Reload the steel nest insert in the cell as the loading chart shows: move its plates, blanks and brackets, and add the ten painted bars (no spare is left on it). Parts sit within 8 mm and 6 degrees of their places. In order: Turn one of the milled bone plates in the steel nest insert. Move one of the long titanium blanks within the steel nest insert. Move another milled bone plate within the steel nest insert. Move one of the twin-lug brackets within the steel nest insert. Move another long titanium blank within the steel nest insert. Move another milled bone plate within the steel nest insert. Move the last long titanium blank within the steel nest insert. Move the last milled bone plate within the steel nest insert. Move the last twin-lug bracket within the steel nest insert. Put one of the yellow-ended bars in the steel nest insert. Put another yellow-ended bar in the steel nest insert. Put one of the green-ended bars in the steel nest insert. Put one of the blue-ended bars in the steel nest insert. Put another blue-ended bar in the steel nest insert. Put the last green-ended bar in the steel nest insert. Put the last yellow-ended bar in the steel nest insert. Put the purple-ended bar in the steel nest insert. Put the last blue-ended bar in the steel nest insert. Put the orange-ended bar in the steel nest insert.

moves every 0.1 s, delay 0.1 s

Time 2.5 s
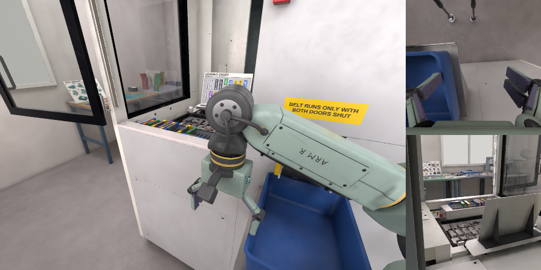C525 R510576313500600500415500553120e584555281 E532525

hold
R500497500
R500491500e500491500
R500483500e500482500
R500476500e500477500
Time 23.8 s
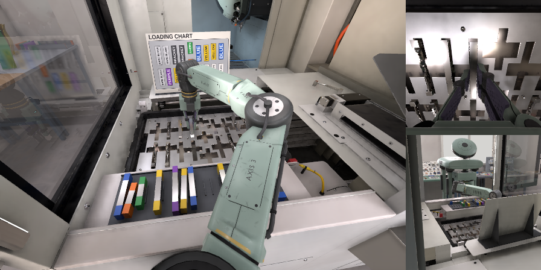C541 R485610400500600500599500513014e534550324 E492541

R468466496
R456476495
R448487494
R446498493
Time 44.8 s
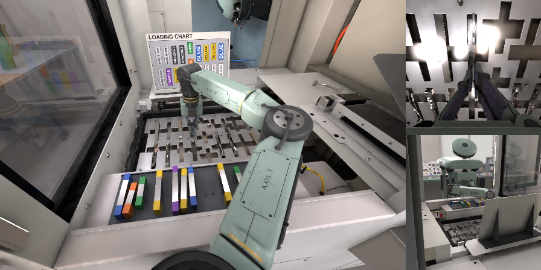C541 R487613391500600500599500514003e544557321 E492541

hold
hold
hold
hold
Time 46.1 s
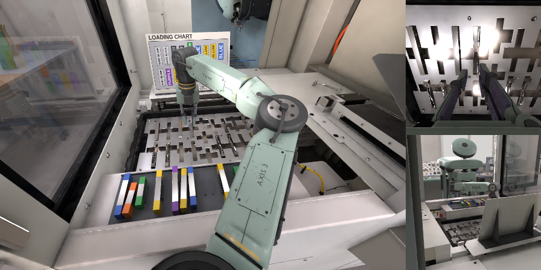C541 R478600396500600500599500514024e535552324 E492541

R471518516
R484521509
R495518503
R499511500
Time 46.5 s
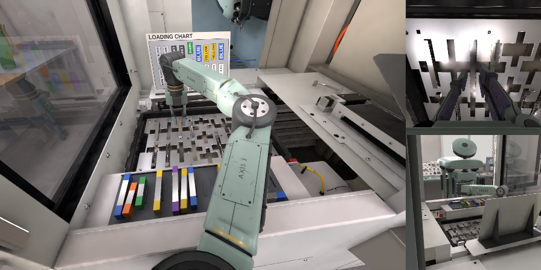C541 R472608399500600500599500514024e528555329 E492541

hold
R500501500
hold
R500502500
R500507500
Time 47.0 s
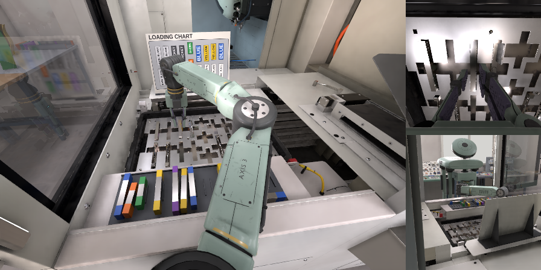C541 R472608399500600500599500514024e528556329 E492541

R500513500
R501513501
R501510501
R500505500
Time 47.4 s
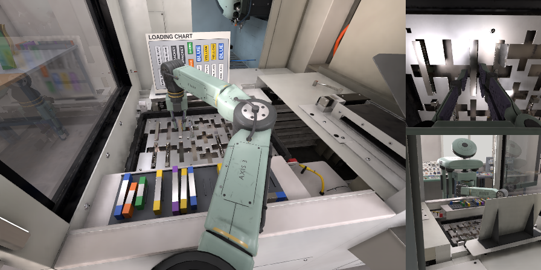C541 R472613399500600500599500514024e529558329 E492541

hold
R500500500
hold
R500500500500500500476
hold
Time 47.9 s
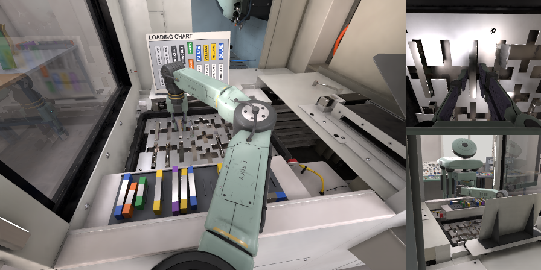C541 R472614399500600500599500514024e529559329 E492541

hold
hold
hold
hold
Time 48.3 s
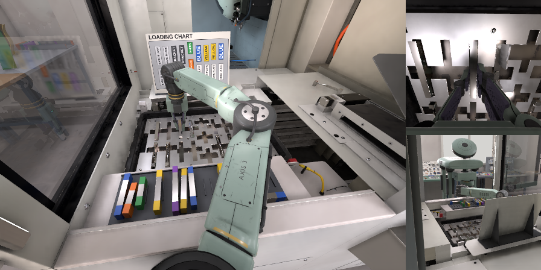C541 R472614399500600500599500514014e529559329 E492541

R500499500
R500491500
R499481500
R493469499
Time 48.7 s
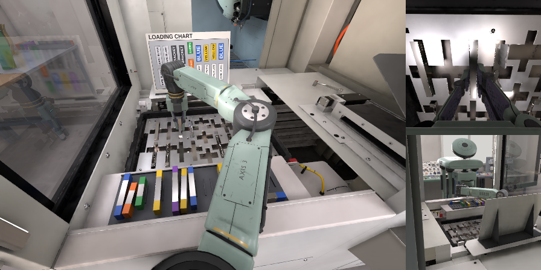C541 R472610399500600500599500514014e528557329 E492541

R486466498
R475484496
R469506495
R474519496
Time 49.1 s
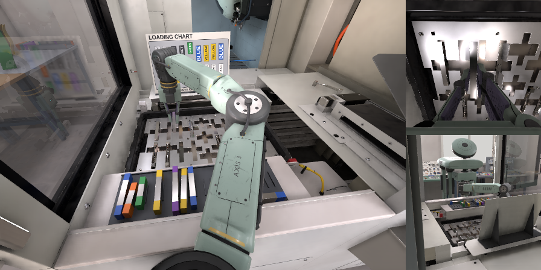C541 R463604398500600500599500514014e522554330 E492541

R485517498
R495509499
R499503500
hold
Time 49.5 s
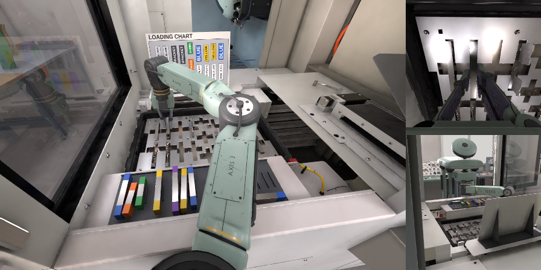C541 R459609397500600500599500514014e520556331 E492541

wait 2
R500501500
R500502500
R500504500
R500505500
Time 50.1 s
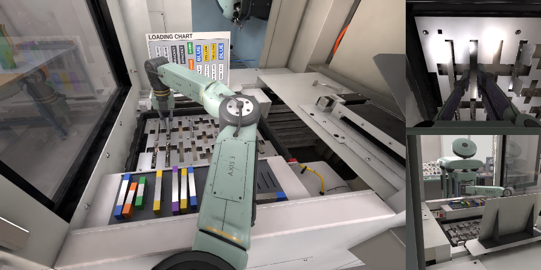C541 R459609397500600500599500514014e520556331 E492541

R501505500
R501505500
R500505500
R500505500
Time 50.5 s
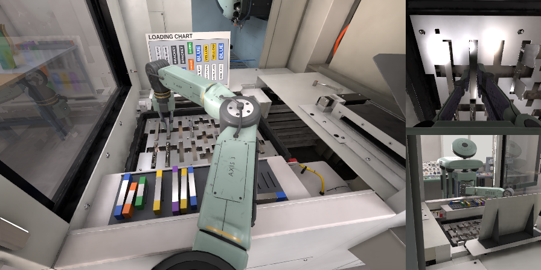C541 R459612397500600500599500514014e521558332 E492541

R500505500
hold
hold
R500501500500500500514
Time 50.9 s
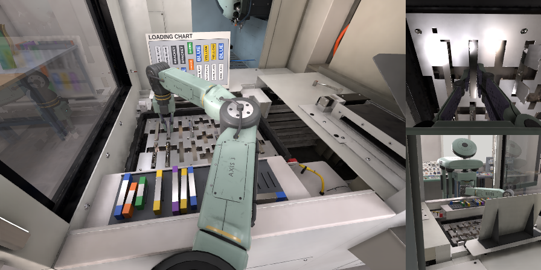C541 R459614397500600500599500514014e521558332 E492541

R500501500500500500510
hold
hold
hold
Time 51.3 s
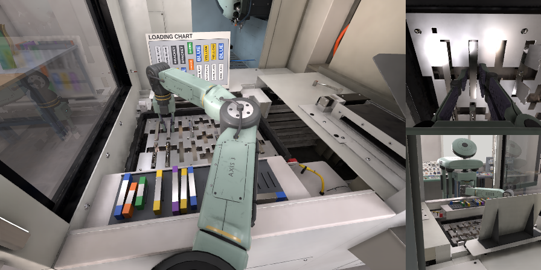C541 R459614397500600500599500514024e521558332 E492541

R500493499
R499484498
R498478487
R497478471
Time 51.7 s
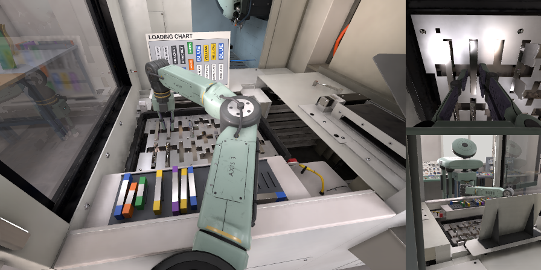C541 R458608395500600500599500514024e522555331 E492541

R496483458
R495489451
R494494448
R494496447
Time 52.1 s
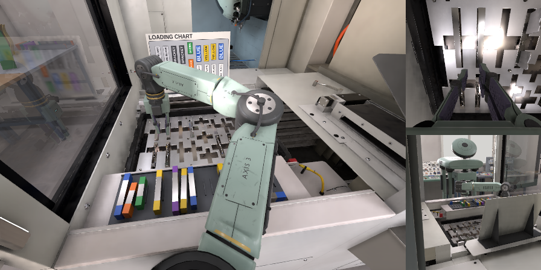C541 R456603375500600501599500514024e532550325 E492541

R494498447
R494500446499500500500e516495490
R495504449e513498492
R495508453
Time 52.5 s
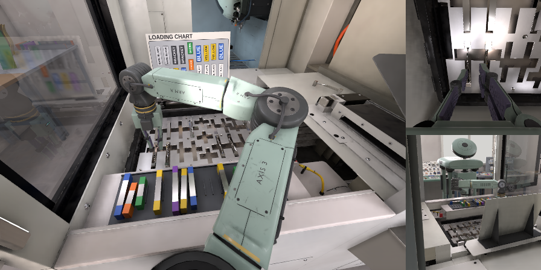C541 R454603354500600501599500514024e539547321 E492541

R496512466
R498514483
R499512493
hold
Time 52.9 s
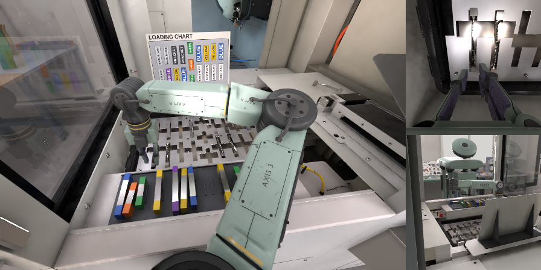C541 R453608344500600501599500514024e540548320 E492541

hold
hold
R500504502
R499508503
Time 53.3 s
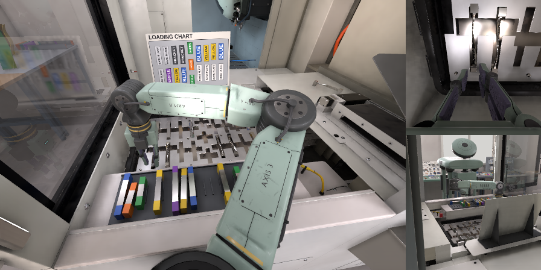C541 R453609344500600500599500514024e540548320 E492541

R499510502
R500509501
R501508500
R500506500
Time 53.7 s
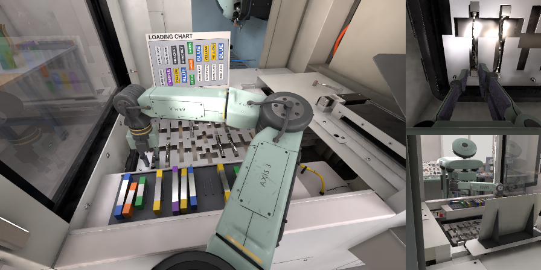C541 R453613345500600500599500514024e540550321 E492541

hold
R500501500
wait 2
R500500500500500500476
hold
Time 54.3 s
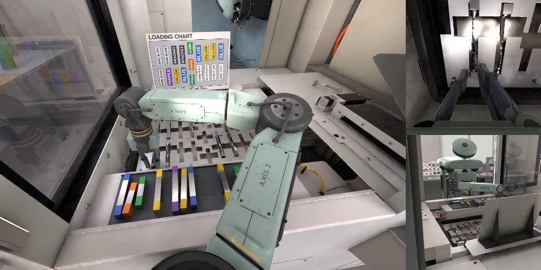C541 R453614345500600500599500514024e540550321 E492541

hold
hold
hold
hold
